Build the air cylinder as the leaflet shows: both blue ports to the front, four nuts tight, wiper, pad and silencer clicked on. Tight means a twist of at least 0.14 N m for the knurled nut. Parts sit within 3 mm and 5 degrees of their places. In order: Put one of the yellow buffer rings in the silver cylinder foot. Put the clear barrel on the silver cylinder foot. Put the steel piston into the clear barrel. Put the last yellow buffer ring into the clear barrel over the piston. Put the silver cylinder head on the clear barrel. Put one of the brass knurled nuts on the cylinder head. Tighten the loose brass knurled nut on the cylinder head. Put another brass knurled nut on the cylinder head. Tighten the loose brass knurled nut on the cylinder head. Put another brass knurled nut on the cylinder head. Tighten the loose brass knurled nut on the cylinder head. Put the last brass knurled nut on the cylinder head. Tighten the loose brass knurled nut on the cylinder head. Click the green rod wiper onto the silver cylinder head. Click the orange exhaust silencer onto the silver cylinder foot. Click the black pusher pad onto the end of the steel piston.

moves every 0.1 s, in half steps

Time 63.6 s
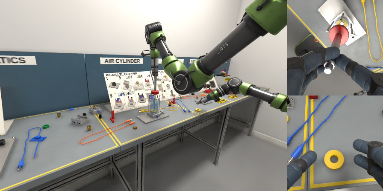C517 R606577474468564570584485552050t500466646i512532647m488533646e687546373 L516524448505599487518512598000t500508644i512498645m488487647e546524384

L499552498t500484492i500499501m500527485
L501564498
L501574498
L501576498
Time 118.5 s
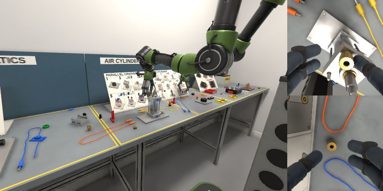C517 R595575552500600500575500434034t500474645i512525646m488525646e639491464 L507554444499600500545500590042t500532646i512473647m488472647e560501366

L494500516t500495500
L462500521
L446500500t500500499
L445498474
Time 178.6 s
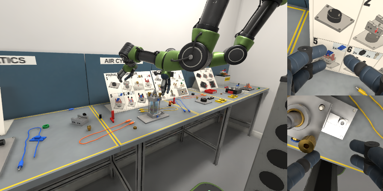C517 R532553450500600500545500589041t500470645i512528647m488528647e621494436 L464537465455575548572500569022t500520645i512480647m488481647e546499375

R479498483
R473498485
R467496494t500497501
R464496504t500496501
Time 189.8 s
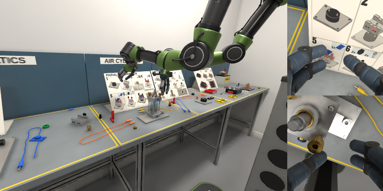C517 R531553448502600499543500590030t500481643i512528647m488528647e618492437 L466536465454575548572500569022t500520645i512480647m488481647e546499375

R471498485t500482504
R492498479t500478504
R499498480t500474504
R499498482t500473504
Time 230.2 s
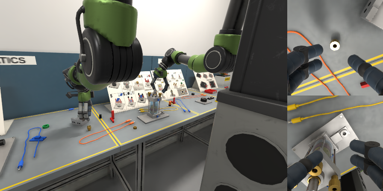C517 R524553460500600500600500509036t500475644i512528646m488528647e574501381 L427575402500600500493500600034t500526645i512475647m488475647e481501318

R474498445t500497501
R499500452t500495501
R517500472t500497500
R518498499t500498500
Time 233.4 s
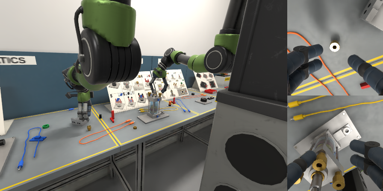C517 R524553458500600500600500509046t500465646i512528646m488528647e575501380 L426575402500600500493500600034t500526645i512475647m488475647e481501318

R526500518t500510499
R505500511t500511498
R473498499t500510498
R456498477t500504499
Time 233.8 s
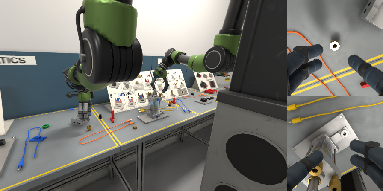C517 R524553460500600500600500509035t500476645i512528646m488528647e575501381 L427575402500600500493500600034t500526645i512475647m488475647e481501318

R464498452t500497500
R487500445t500495501
R510500460t500494501
R520498488
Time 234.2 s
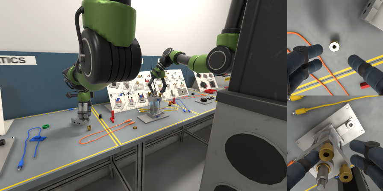C517 R521553453500600500600500509041t500470645i512528646m488528647e576501377 L426575402500600500493500600034t500526645i512475647m488475647e481501318

R513498511
R510500522
R510500528
R516500527t500504500
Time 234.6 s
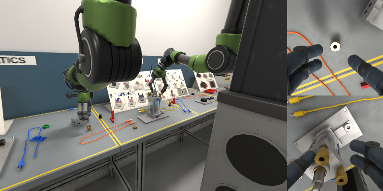C517 R522553456500600500600500509046t500465646i512528646m488528647e575501378 L426575401500600500493500600034t500526645i512475647m488475647e481501318

R524500520t500506499
R530500517t500508499
R526498518t500509499
R505498511t500511498
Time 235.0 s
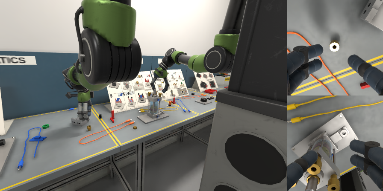C517 R526553460500600500600500509042t500469646i512528646m488528647e575501380 L426575402500600500493500600034t500526645i512475647m488475647e481501318

R471498500t500509498
R454498477
R464500452t500498501
R487500445t500496501
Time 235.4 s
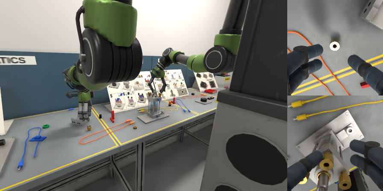C517 R520553457500600500600500509038t500473645i512528646m488528647e574501381 L426575402500600500493500600034t500526645i512475647m488475647e481501318

R510500462t500496501
R520498488t500498500
R516498512
R510500522
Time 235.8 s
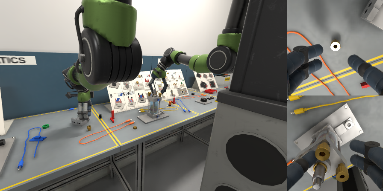C517 R522553454500600500600500509044t500467646i512528646m488528647e576501377 L426575401500600500493500600034t500526645i512475647m488475647e481501318

R510500528t500503500
R516500527t500505500
R526498520t500507499
R530500517t500508499
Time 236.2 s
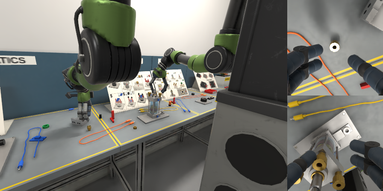C517 R524553458500600500600500509046t500465646i512528646m488528647e575501380 L426575402500600500493500600034t500526645i512475647m488475647e481501318

R526500518t500510498
R505500511t500511498
R473498499t500509498
R454498477t500503500
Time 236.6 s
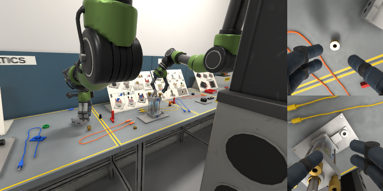C517 R524553460500600500600500509035t500476644i512528646m488528647e575501381 L427575402500600500493500600034t500526645i512475647m488475647e481501318

R464498452t500497501
R487500445t500495501
R510500462t500495501
R520498488
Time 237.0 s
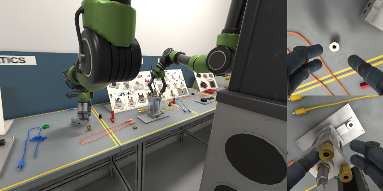C517 R521553453500600500600500509041t500471646i512528646m488528647e576501377 L426575402500600500493500600034t500526645i512475647m488475647e481501318

R515498510
R510500522
R510500528t500503499
R516500527t500505499
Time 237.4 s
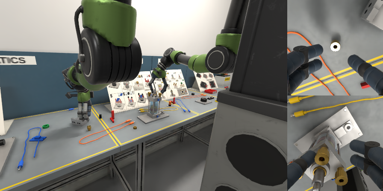C517 R522553456500600500600500509046t500465646i512528646m488528647e575501379 L426575401500600500493500600034t500526645i512475647m488475647e481501318

R526500520t500507499
R530500517t500508499
R526498518t500510498
R505500511t500511498
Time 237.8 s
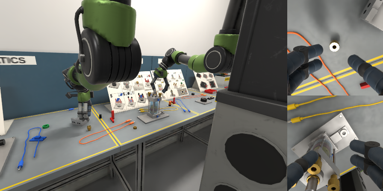C517 R526553460500600500600500509041t500470645i512528646m488528647e575501380 L426575402500600500493500600034t500526645i512475647m488475647e481501318

R471498500t500509498
R454498477t500503500
R464498452t500497501
R487500445t500495501
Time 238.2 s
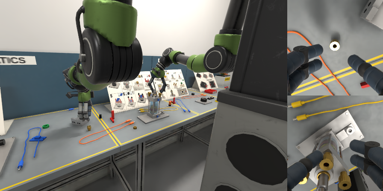C517 R520553457500600500600500509038t500473645i512528646m488528647e574501381 L426575402500600500493500600034t500526645i512475647m488475647e481501318

R510500462t500496501
R520498488t500498500
R515498510
R510500522
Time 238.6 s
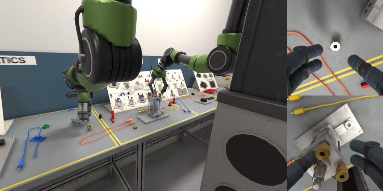C517 R522553454500600500600500509044t500467646i512528646m488528647e576501377 L426575401500600500493500600034t500526645i512475647m488475647e481501318

R510500528t500503500
R516498529t500505500
R526498520t500507499
R530500517t500509499
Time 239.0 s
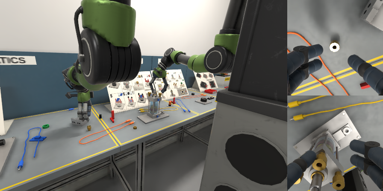C517 R524553458500600500600500509046t500465646i512528646m488528647e575501380 L426575402500600500493500600034t500526645i512475647m488475647e481501318

R526500518
R505500511t500511498
R470498498t500509498
R454498490t500503499
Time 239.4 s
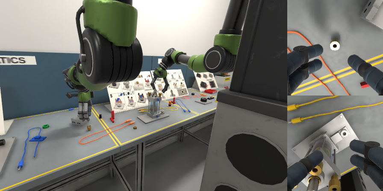C517 R524553460500600500600500509035t500476644i512528646m488528647e575501381 L427575402500600500493500600034t500526645i512475647m488475647e481501318

R460498490t500497501
Rt500495501
hold
hold
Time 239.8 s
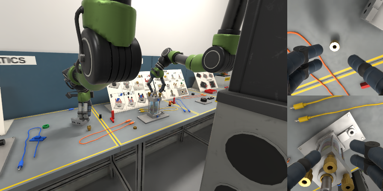C517 R520553459500600500600500509039t500472645i512528646m488528647e574500382 L426575402500600500493500600034t500526645i512475647m488475647e481501318

hold
hold
hold
R503500472
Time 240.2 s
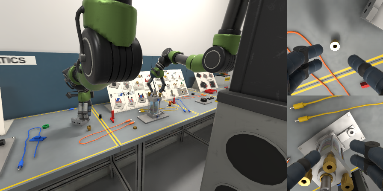C517 R520553459500600500600500509040t500471645i512528646m488528647e574500382 L426575402500600500493500600034t500526645i512475647m488475647e481501318

R506500453
R514500455
R521498478
R518498503
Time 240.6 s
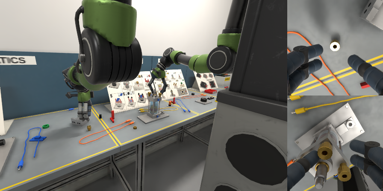C517 R521553453500600500600500509041t500470646i512528646m488528647e576501377 L426575401500600500493500600034t500526645i512475647m488475647e481501318

R511498518
R509500526
R514500527t500504499
R521500523t500506499
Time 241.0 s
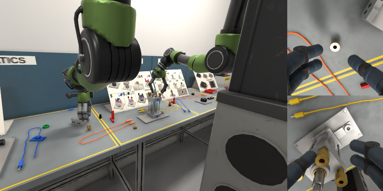C517 R523553457500600500600500509046t500465646i512528646m488528647e575501379 L426575402500600500493500600034t500526645i512475647m488475647e481501318

R530500517t500508499
R528498517t500509499
R519500517t500511499
R489500505t500511498
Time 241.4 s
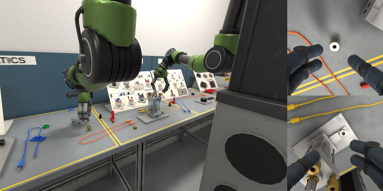C517 R526553460500600500600500509038t500473645i512528646m488528647e575501380 L426575402500600500493500600034t500526645i512475647m488475647e481501318

R460498490t500507499
R457498464t500499500
R474498445t500496501
R499500452t500494501
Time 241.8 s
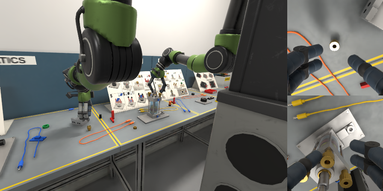C517 R520553455500600500600500509039t500472645i512528646m488528647e575501380 L426575402500600500493500600034t500526645i512475647m488475647e481501318

R517500472t500496500
R517498502
R511498518t500499500
R509500526
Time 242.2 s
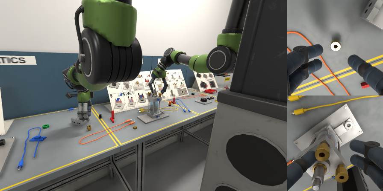C517 R522553454500600500600500509045t500466646i512528646m488528647e576501377 L426575401500600500493500600034t500526645i512475647m488475647e481501318

R512500528t500503500
R521500523t500505499
R528500517t500507499
R528498517t500509499
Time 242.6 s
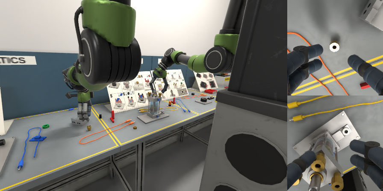C517 R524553459500600500600500509046t500465646i512528646m488528647e575501380 L426575402500600500493500600034t500526645i512475647m488475647e481501318

R517498516t500510499
R489500505t500510499
R460498490t500507499
R457498464t500499500
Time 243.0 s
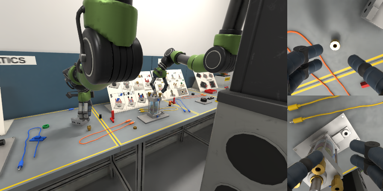C517 R523553459500600500600500509036t500475645i512528646m488528647e574501381 L427575402500600500493500600034t500526645i512475647m488475647e481501318

R474498445t500497500
R499500452t500495500
R516498475t500497500
R517498502
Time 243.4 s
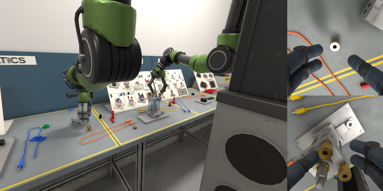C517 R521553453500600500600500509041t500470645i512528646m488528647e576501377 L426575401500600500493500600034t500526645i512475647m488475647e481501318

R513500517t500500501
R509500526t500502500
R512500528t500504500
R521500523t500506499
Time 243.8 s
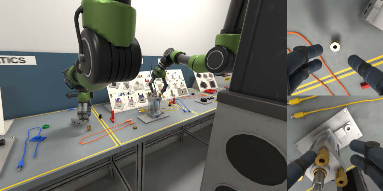C517 R522553457500600500600500509045t500466646i512528646m488528647e575501379 L426575401500600500493500600034t500526645i512475647m488475647e481501318

R530500517t500508499
R530500517t500509499
R519500516t500510498
R489500505t500510498
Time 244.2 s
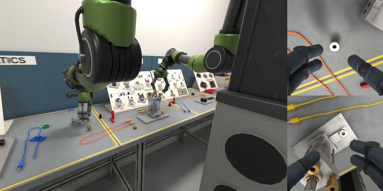C517 R526553460500600500600500509038t500473645i512528646m488528647e575501380 L426575402500600500493500600034t500526645i512475647m488475647e481501318

R460498490t500506498
R457498464t500499500
R472498445t500496501
R499500452t500495501
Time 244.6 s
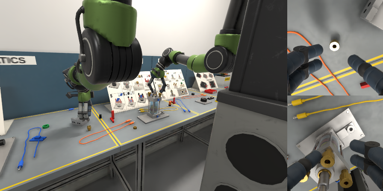C517 R520553455500600500600500509039t500472645i512528646m488528647e575501380 L426575402500600500493500600034t500526645i512475647m488475647e481501318

R518498474t500497501
R519498501
R511498518
R509500525t500502500
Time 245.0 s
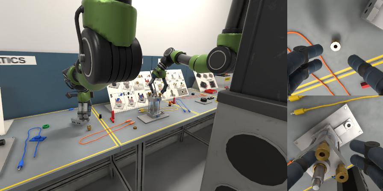C517 R522553454500600500600500509045t500466646i512528646m488528647e576501377 L426575401500600500493500600034t500526645i512475647m488475647e481501318

R512500528t500504499
R521500523t500506499
R530500517t500508499
R528500517t500509498
